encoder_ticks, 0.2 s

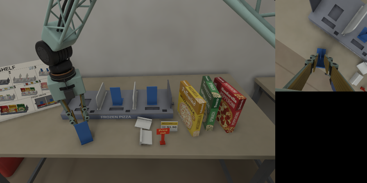R joints 24 47 88 1 46 36, 827 -350 109, 0 1 -100, -87 -49 0, 28. Torso joints 130. Base. Camera 494 153 625, 10 -82 -57, -100 -8 -6
2320,2585,3044,2055,2568,2461,28,130,0,0,2048

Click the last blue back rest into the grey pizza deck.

2319,2612,3058,2055,2522,2461,28,130,0,0,2048
